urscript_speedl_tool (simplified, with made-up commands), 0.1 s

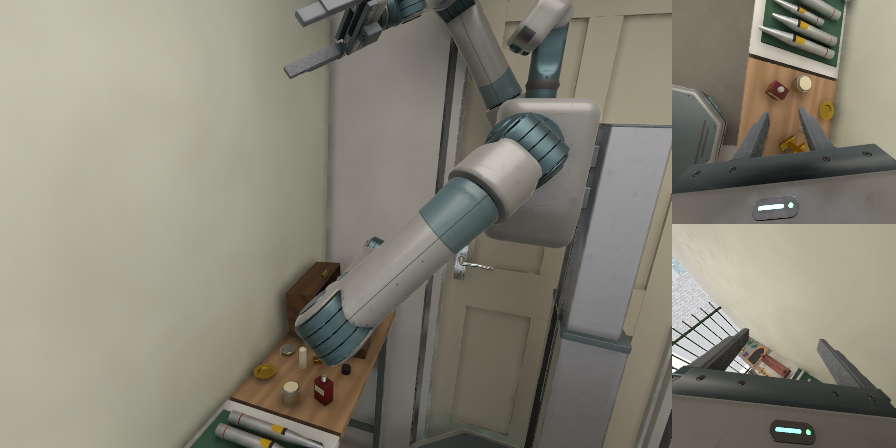R -69 -114 702, -77 42 -47, -25 48 84, 128. L 10 552 796, -40 89 -20, -92 -39 7, 55. Camera 661, 1 28 96, 100 -3 0

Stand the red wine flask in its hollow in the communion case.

right: speedl(in_tool([0.000, 0.000, 0.000, 0.00, 0.00, 0.00]), a=5)
right: rq_move(0)
left: speedl(in_tool([0.064, -0.024, 0.043, 0.12, 0.46, 1.70]), a=5)
left: rq_move(146)
